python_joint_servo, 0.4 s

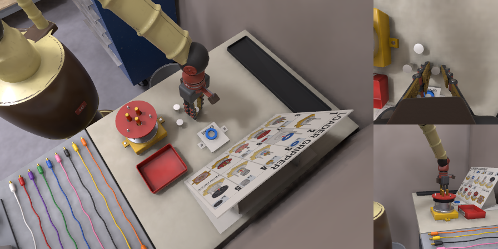R joints -15 31 30 76 0 42 -150, 661 166 31, 0 0 -100, 27 96 0, 32. Torso joints 255. Base. Camera 851 -189 784, -23 35 -91, 89 45 -5
arm.servo_j([-0.256, 0.549, 0.527, 1.318, 0.000, 0.739, -2.616])
arm.gripper.move(0.032)
torso.move(0.255)
base.move(0.000, 0.000, 0.000)

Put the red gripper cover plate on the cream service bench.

arm.servo_j([-0.252, 0.445, 0.500, 1.368, -0.003, 0.815, -2.513])
arm.gripper.move(0.072)
